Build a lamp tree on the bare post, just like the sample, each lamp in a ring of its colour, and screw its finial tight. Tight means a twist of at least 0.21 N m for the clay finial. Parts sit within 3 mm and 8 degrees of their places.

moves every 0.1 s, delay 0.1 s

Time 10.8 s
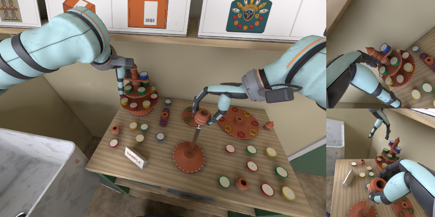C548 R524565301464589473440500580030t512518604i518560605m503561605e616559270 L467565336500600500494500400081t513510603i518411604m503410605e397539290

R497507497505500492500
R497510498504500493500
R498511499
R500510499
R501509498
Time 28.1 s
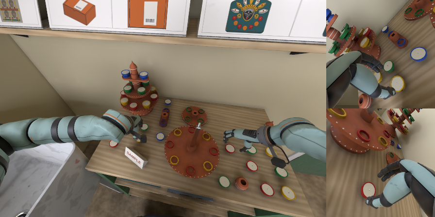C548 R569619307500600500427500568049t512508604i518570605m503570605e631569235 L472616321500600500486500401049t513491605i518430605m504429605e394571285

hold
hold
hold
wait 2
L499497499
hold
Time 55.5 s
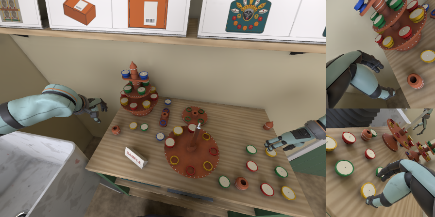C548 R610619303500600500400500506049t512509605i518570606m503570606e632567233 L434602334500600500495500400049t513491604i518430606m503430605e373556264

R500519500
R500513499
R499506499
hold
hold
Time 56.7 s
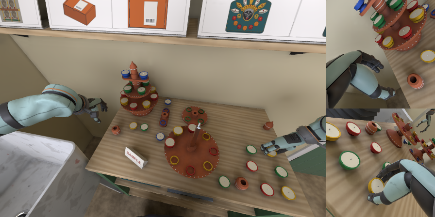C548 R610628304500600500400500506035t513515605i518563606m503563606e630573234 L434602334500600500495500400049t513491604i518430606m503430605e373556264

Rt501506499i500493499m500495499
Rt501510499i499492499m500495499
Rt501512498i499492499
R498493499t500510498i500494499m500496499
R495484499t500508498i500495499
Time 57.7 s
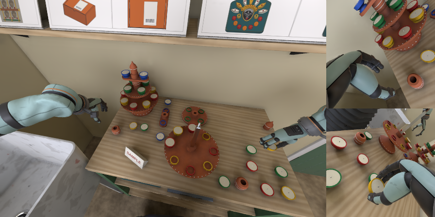C548 R600614305501600500400501506032t513516605i518560605m503561605e632566235 L434602334500600500495500400049t513491604i518430606m503430605e373556264

R453476504t500512498i500493499
R451481505
R450485506t501512498
R449488506
R448491505
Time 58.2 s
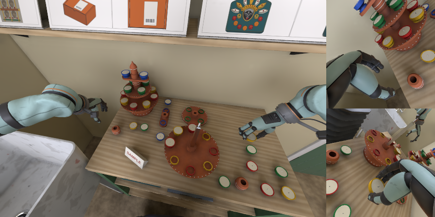C548 R578603308501600500400501506032t512516604i518560605m503561605e629565244 L434602334500600500495500400049t513491604i518430606m503430605e373556264

R447495505
R448497505
R454500505e478516530
R463503503
R476504502
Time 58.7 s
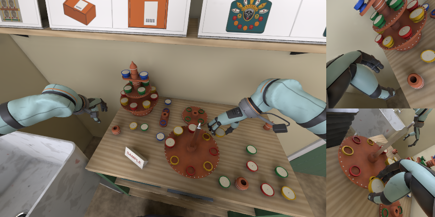C548 R548601311501600499400501506032t512516604i518560606m503561605e620571261 L434602334500600500495500400049t513491604i518430606m503430605e374556264

R489504501
R496503499
hold
hold
hold
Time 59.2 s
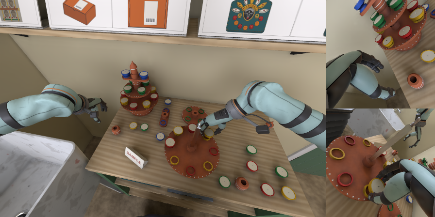C548 R541603312500600500400500506032t512516604i518560606m503561605e616574265 L434602334500600500495500400049t513491604i518430606m503430605e373556264

R500502500
R500505500
R500506499
R500506499
R500505499
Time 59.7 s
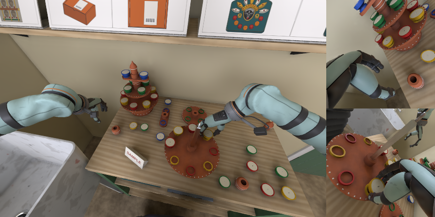C548 R541606312500600500400500506032t512516604i518560606m503561605e616575264 L434602334500600500495500400049t513491604i518430606m503430605e373556264

R501503499
hold
R500499499
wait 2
Rt501509499i499494499
Rt500503500i500498500m500499500
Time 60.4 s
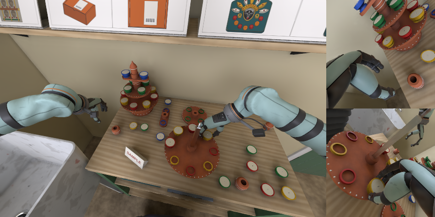C548 R541607312500600500400500506032t512516604i518560606m503561605e616576264 L434602334500600500495500400049t513491604i518430606m503430605e373556264

Rt500499500i500501500m500501500
Rt500499500i500501500m500502500
Rt500499500i500502500m500502500
Rt500498500i500503500m500503500
Rt500495500i500507500m500505500
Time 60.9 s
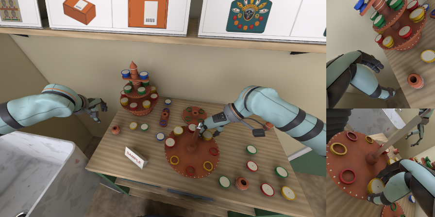C548 R541607312500600500400500506036t512514605i518562606m503563605e616576264 L434602334500600500495500400049t513491604i518430606m503430605e373556264

Rt500494500i500508500m500506500
Ri500505500
hold
hold
hold
Re502492502
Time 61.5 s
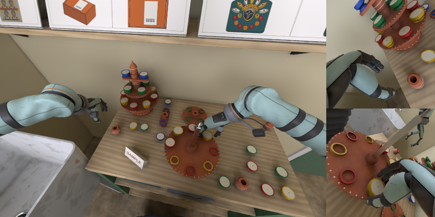C548 R541607312500600500400500506049t512508605i518570606m503570605e616576264 L434602334500600500495500400049t513491604i518430606m503430605e373556264

Re507474504
Re508462505
Re506460506
Re503462506
Re500464506
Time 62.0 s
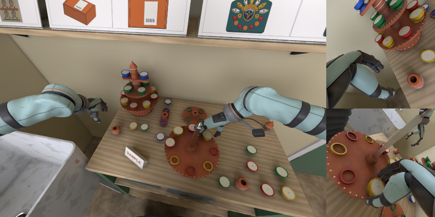C548 R541607312500600500400500506049t512508605i518570606m503570605e619562266 L434602334500600500495500400049t513491604i518430606m503430605e373556264

Re497465506
Re495467506
Re494470506
Re490470508
Re490472507
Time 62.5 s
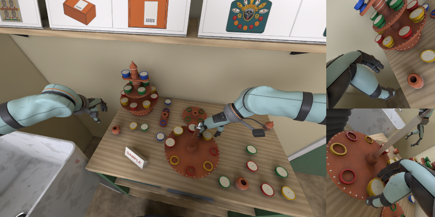C548 R541607312500600500400500506049t512508605i518570606m503570605e618542268 L434602334500600500495500400049t513491604i518430606m503430605e373556264

Re490477506
hold
hold
hold
hold
R496488497503502498500
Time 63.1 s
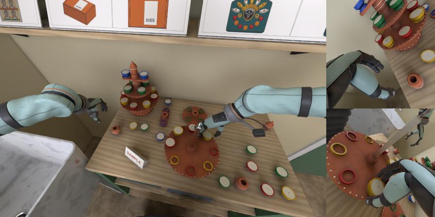C548 R541607312500600500400500506049t512508605i518570606m503570605e615533270 L434602334500600500495500400049t513491604i518430606m503430605e373556264

R490477496506505497500e494477498 Le502502502
R478474498508507496500
R466477501508507496500
R457483507507507497500
R453488511506507498500
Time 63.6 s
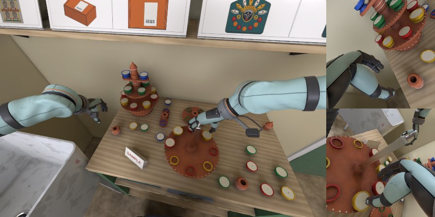C548 R532598313506599510401505515049t512508605i518570606m503570605e608521273 L434603334500600500495500400049t513491604i518430606m503430605e373556264

R451493511505507499500
R449498509505506500500e448485523
R450504509504505501500e449498523
R452510511503504502500e454509522
R455517514502504503500
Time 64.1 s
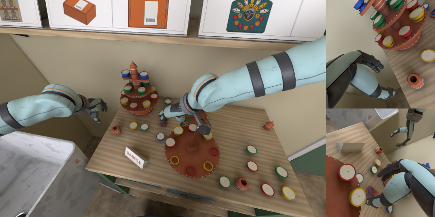C548 R505596319510598518404505527049t512508605i518570606m503570605e581512285 L434602334500600500495500400049t513491604i518430606m503430605e374556264

R458522517502505503500
R460523518502505502500
R459524517501504502500
R458523517501504502500
R459521518502505502500
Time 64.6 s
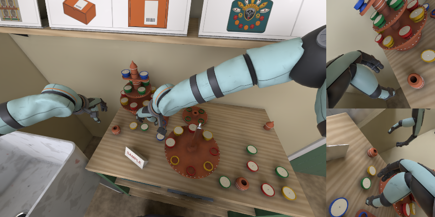C548 R483606327509598519406502534049t512508605i518570606m503570605e558524294 L434602334500600500495500400049t513491604i518430606m503430605e374556263

R464519517501505502500
R470516515501504501500e465525498
R480512510501504501500
R490508505501503501500
R497504502
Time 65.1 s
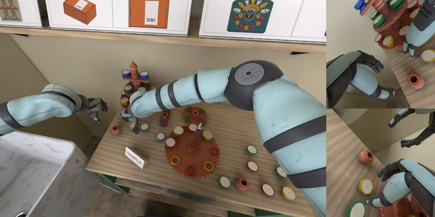C548 R463618336509598518409501542049t512508605i518570606m503570605e539538295 L434602334500600500495500400049t513491604i518430606m503430605e374556263

hold
hold
hold
hold
hold
R502498499
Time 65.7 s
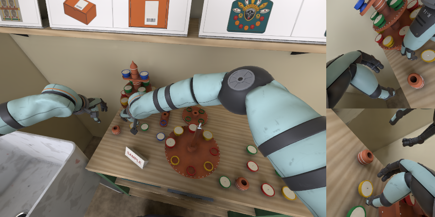C548 R461619337509598519410500543049t512508605i518570606m503570605e538539295 L434602334500600500495500400049t513491604i518430606m503430605e374556264

R503498499
hold
hold
hold
R501509497t501503500i499499500m500499500
R500519497t501507499i499496499m501498499
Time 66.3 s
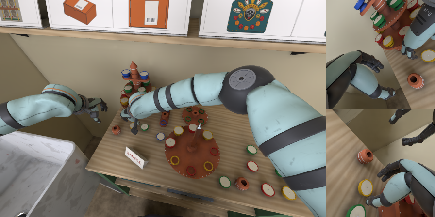C548 R462619338509598519410500543049t512508605i518570606m503570605e538539295 L434602334500600500495500400049t513491604i518430606m503430605e374556264

R500519498t500502500i500499500m500499500
R501513498500500500500t500499500
R501506499
Rt500498500
hold
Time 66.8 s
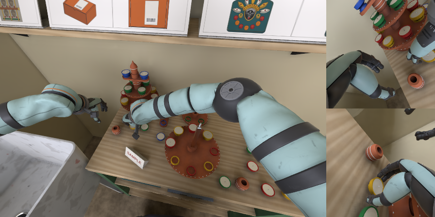C548 R462628337509598519410500543045t513511605i518569606m503569605e537546295 L434602334500600500495500400049t513491604i518430606m503430605e374556263

hold
Rt500506500i500495500m500494500
Rt500510500i500490500m500490500
Rt500505500i500497500m500499500
Rt500501500i500498500m500499500
Rt500502499i500496499m500498499
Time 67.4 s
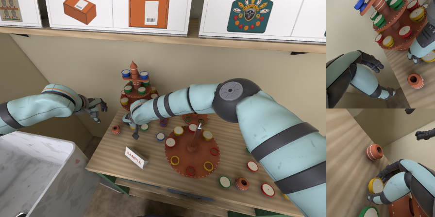C548 R462628337509598519410500543035t513516605i518563606m503563606e537546295 L434602334500600500495500400049t513491604i518430606m503430605e374556264

Rt500507499i499492499m501495499
Rt501512498i499491498m501495499
hold
R503493497t501512497i500492498
R505484495500498500500t501512498
